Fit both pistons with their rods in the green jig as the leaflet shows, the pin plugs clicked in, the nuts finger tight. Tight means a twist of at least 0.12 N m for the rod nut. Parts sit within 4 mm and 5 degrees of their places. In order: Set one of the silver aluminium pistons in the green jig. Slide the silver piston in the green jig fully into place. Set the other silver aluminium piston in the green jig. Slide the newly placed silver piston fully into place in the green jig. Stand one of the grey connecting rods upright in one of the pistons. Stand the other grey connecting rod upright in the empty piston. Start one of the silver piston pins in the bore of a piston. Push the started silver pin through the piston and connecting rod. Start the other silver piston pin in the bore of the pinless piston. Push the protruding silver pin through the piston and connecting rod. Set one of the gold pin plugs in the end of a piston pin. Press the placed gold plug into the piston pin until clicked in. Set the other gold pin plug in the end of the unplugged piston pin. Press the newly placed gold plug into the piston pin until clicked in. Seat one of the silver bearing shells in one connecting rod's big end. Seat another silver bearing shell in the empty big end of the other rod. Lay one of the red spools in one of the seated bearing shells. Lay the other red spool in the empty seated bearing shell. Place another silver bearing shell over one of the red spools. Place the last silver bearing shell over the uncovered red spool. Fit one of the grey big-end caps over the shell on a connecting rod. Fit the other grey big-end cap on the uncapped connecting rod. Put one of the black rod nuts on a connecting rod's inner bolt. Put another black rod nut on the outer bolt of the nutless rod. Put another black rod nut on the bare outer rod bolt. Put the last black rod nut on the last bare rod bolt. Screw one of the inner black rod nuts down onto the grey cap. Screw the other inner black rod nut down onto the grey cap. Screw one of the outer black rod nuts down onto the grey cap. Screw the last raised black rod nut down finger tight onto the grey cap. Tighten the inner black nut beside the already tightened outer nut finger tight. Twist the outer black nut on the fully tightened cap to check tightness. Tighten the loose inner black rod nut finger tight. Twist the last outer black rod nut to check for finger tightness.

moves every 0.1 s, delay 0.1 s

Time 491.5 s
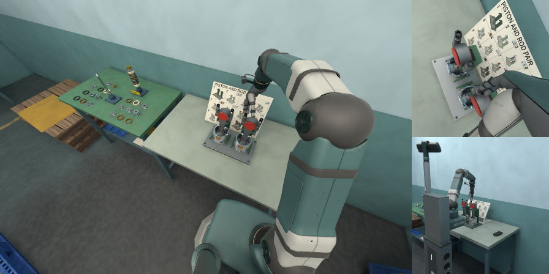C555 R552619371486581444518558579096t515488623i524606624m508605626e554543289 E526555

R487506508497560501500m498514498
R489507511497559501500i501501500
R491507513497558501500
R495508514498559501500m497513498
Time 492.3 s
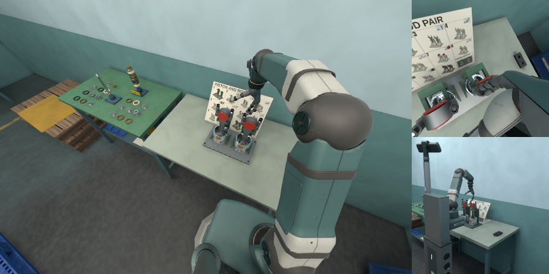C555 R545619384443580519576560477096t515488623i524606624m506606626e552544290 E526555

R509508514499560500500
R512508512500561500500
R513508510501557500500
R508508506501537500500m500512498
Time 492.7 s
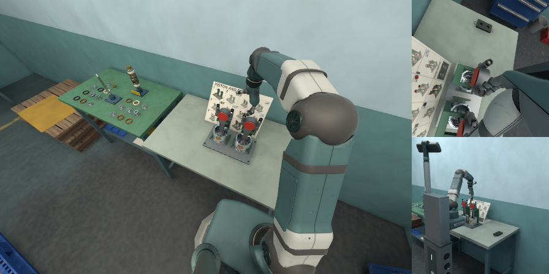C555 R550619390475580554534559427096t515488623i524606624m505608625e552547294 E526555

R503508504501516500500m501511498
hold
hold
Rm501510498
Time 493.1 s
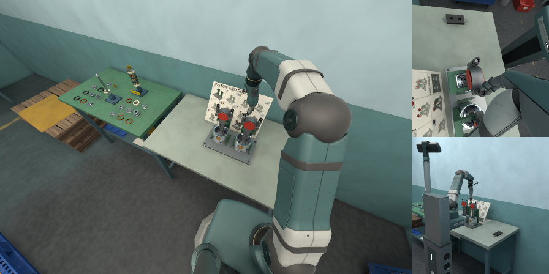C555 R552619390488581557516558420096t515488623i524606624m506608625e552548295 E526555

hold
Rm501510499
hold
Rm501509499
hold
hold
Rm501509499
hold
hold
Rm501508499
hold
hold
R501507504
hold
hold
Rm501507500
hold
hold
hold
Rm501507499
hold
Rm502506499
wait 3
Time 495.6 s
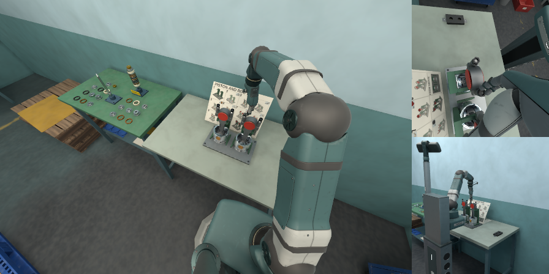C555 R552619390488581557516558420096t515488623i524606624m507606625e552548295 E526555

Rm501506500
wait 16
R498500503
R496495502503495500500
R491495499503476500500m500505500
R488496495502455500500
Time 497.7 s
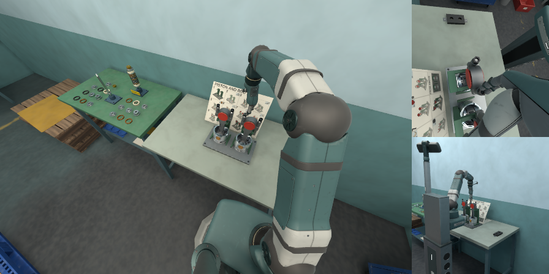C555 R551618390485581557521559422096t515488623i524606624m507612625e551546292 E526555

R487498491501443500500m499496500
R489500489500441500500m499494500
R491500486500441500500
R494500485500441500500
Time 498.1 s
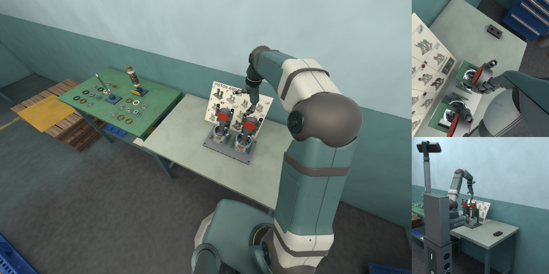C555 R544617385448580530569560460096t515488623i524606624m506608625e552544289 E526555

R497500484500441500500m500499500
R500500484500442500500
R504500484500442500500
R507500485500442500500
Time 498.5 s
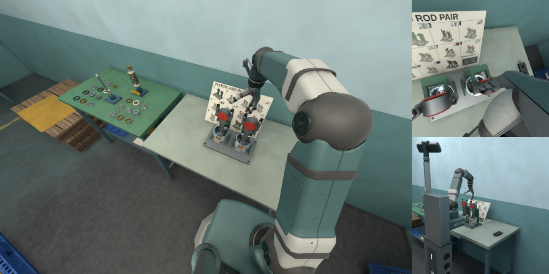C555 R543617377442580482576560523096t515488623i524606624m506607625e553543288 E526555

R510500487500442500500
R512500489500442500500
R514500492500442500500
R515500495500442500500
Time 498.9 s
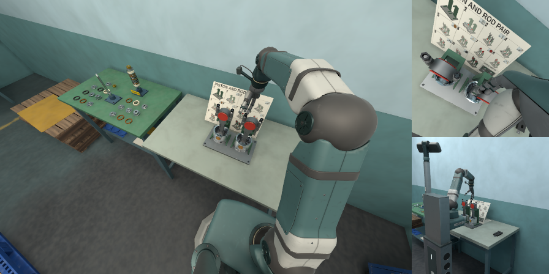C555 R549617371474580446535560572096t515488623i524606624m506607625e554543289 E526555

R516500498500441500500
R517500501500440500500
R516501505500441500500
R515500508500441500500
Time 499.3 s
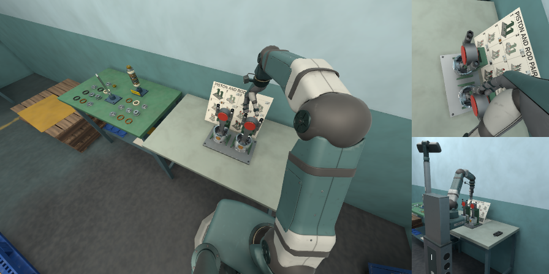C555 R557617370522580444471560574096t515488623i524606624m506607625e554545292 E526555

R512500511500440500500
R510500513500439500500
R507500515500439500500
R504500517500439500500
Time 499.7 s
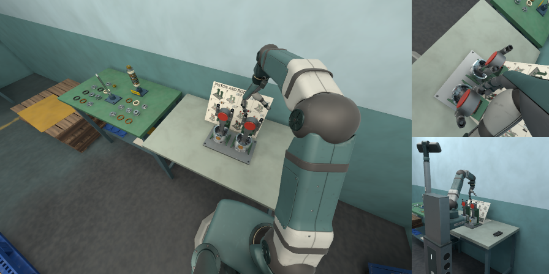C555 R563617376557580480425560527096t515488623i524606624m506607625e554548294 E526555

R499500517500439500500
R496500516500438500500
R493500515500438500500
R490500513500439500500
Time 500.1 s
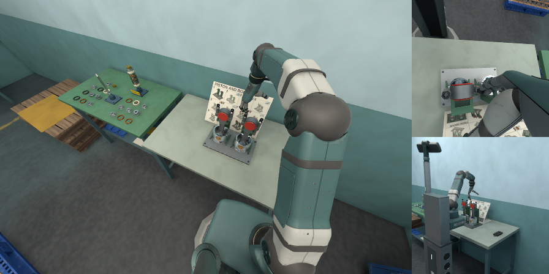C555 R562617385552580530431560460096t515488623i524606624m506607625e553548295 E526555

R487502510500439500500
R486505508500443500500
R491507504500463500500
R497509501500489500500
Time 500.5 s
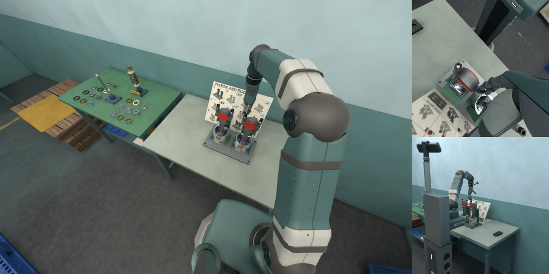C555 R556618390514580559481560422096t515488623i524606624m506607625e552548295 E526555

R506507498500521500500
R513506496500546500500
R516505493500559500500m501504500
R514505490501562500500m501505500
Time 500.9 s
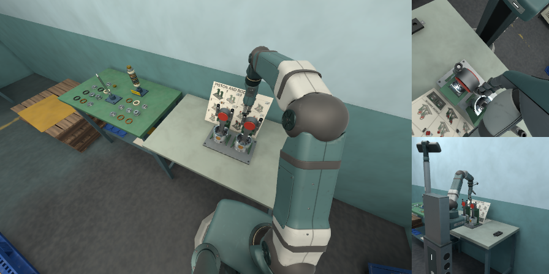C555 R559619388534580549456560433096t515488623i524604625m506603625e552549296 E526555

R511505487501563500500i500503499
R508505485501563500500i500504499m502506500
R505505484500563500500m502507500
R502505483500563500500i501504498
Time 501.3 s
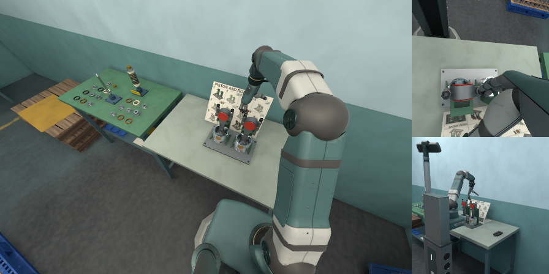C555 R563619381560580507421560491096t515488623i523604625m506604625e554549296 E526555

R497506483500563500500m502507500
R494506484500562500500i501503498m502507499
R490505487499561500500i500502499m501509499
R488505489498561501500i500502499m501510499
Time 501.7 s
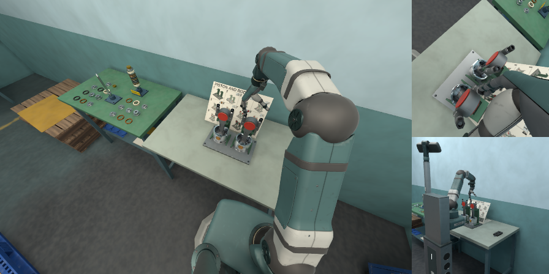C555 R561619373544581461441559555096t515488623i524604625m507604625e554546293 E526555

R486505492498561501500
R485505494498561501500i500503499m501510499
R484505498498560501500
R484506502498560501500
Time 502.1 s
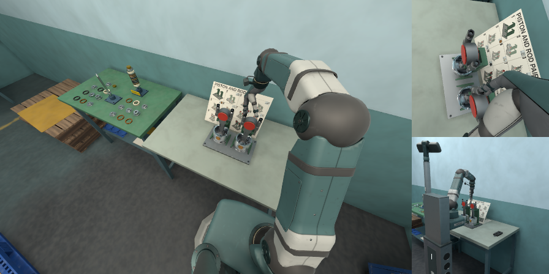C555 R553619370499581442501558581096t515488623i524603625m507605625e554544290 E526555

R485506505497560501500m500509499
R486506508497559501500
R488506511497559501500m500509499
R490506513498559501500
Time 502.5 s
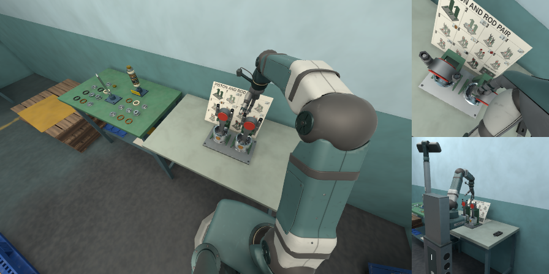C555 R546619374455581461559559555096t515488623i524604625m506606625e553543289 E526555

R493507515498560501500
R496507516498559500500m501509499
R499507517498559500500
R502507517499560500500
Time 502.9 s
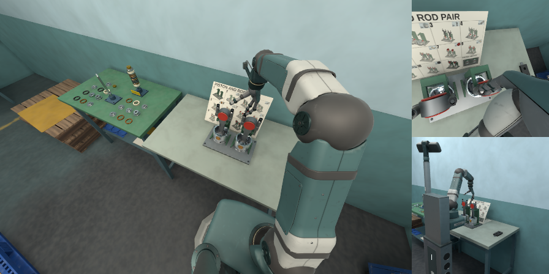C555 R543619381440580500580560502096t515488623i524604625m506606625e552543289 E526555

R506507516500560500500
R509507515500561500500
R512507513500561500500
R513507510501557500500
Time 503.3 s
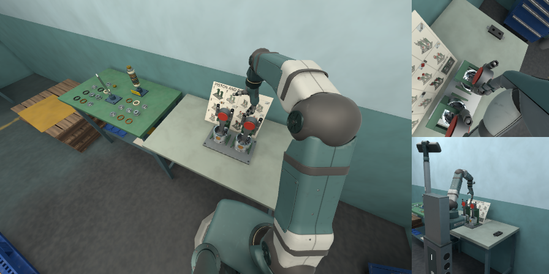C555 R547619389464580547548560436096t515488623i524604625m507607625e551546293 E526555

R509507507501538500500
hold
R501507504502504500500
R501507503m500508499
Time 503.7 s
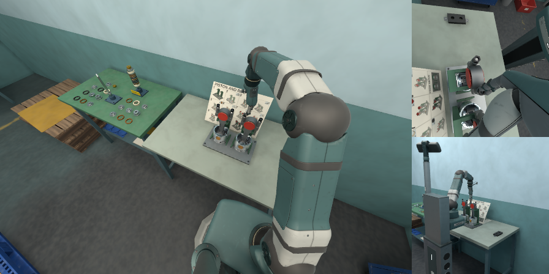C555 R551619390487581557517559421096t515488623i524604625m507607625e551548295 E526555

hold
hold
Rm500508499
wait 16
Rm500507499
hold
hold
hold
hold
hold
Rm501507500
hold
hold
hold
hold
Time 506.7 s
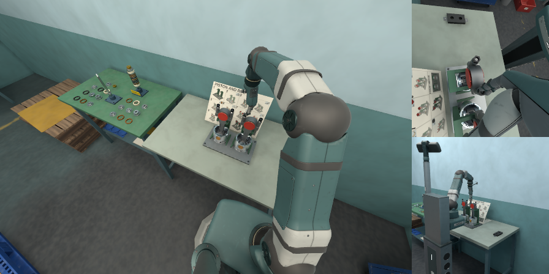C555 R551619390487581557517559421096t515488623i524604625m507606625e551547295 E526555

Rm500508500
hold
hold
hold
hold
Rm501508499
hold
Rm501508498
hold
Rm500508498
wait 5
Rm501508500
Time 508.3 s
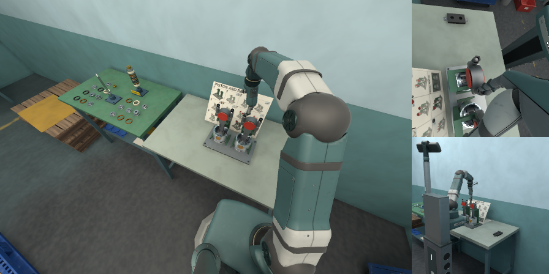C555 R551619390487581557517559421096t515488623i524604625m506607625e551547295 E526555

R500503502
R499497501
R496495499502488500500m500507499
R491496496502465500500
R488497492501448500500m499501500
